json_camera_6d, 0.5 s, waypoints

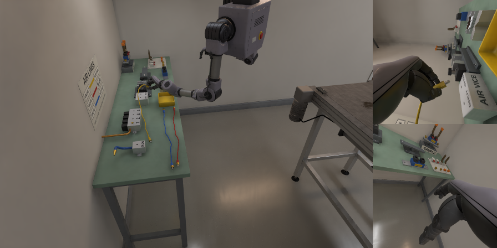R 176 -580 1974, 4 80 60, -79 -34 50, 96, tips 15 -12 123, 26 105 124, 5 106 125, -11 40 66, -27 38 59. L -278 -276 1638, -84 32 44, 11 89 -44, 9, tips 15 -34 124, 21 -57 126, 5 -58 125, -12 -43 55, -28 -40 51. Base. Camera 904, -4 -80 -60
{"right": {"position": [0.176, -0.580, 1.974], "rotation": [-0.606, 0.499, -0.620, -0.795, -0.344, 0.500], "gripper": 0.096, "thumb": [0.015, -0.012, 0.123], "index": [0.026, 0.105, 0.124], "middle": [0.005, 0.106, 0.125], "ring": [-0.011, 0.040, 0.066], "little": [-0.027, 0.038, 0.059]}, "left": {"position": [-0.278, -0.276, 1.638], "rotation": [0.528, 0.320, 0.787, 0.111, 0.893, -0.437], "gripper": 0.009, "thumb": [0.015, -0.034, 0.124], "index": [0.021, -0.057, 0.126], "middle": [0.005, -0.058, 0.125], "ring": [-0.012, -0.043, 0.055], "little": [-0.028, -0.040, 0.051]}, "base": [0.000, 0.000, 0.000]}

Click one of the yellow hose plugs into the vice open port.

{"right": {"position": [0.176, -0.580, 1.974], "rotation": [-0.606, 0.499, -0.620, -0.795, -0.344, 0.500], "gripper": 0.096, "thumb": [0.015, -0.012, 0.123], "index": [0.026, 0.105, 0.124], "middle": [0.005, 0.106, 0.125], "ring": [-0.011, 0.040, 0.066], "little": [-0.027, 0.038, 0.060]}, "left": {"position": [-0.300, -0.284, 1.660], "rotation": [0.397, 0.630, 0.667, -0.189, 0.768, -0.612], "gripper": 0.000, "thumb": [0.016, -0.050, 0.119], "index": [0.020, -0.047, 0.122], "middle": [0.005, -0.052, 0.122], "ring": [-0.012, -0.043, 0.055], "little": [-0.027, -0.040, 0.051]}, "base": [0.000, 0.000, 0.000]}
